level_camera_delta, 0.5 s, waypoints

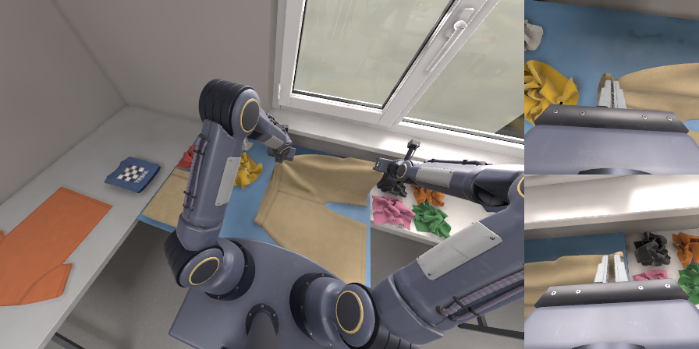R 487 571 429, 22 71 67, 95 0 -31, 9. L 95 650 531, 13 91 40, 95 0 -32, 3. Base. Camera 1554, 0 83 56, 100 0 0

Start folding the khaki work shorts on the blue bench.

R500500500500500500496 L500500500500500500498 B470500500
